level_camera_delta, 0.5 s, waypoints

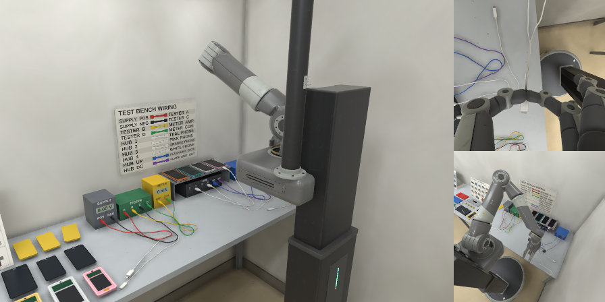R 252 518 1388, 1 100 -1, 53 -1 -85, 0, tips 0 -17 158, 30 95 176, 0 2 160, -30 95 176. Base. Camera 721, 0 30 96, 100 -1 0

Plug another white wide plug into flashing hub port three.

R460393485499516500500t500509495i500501500m500487491r500500500 B500500500
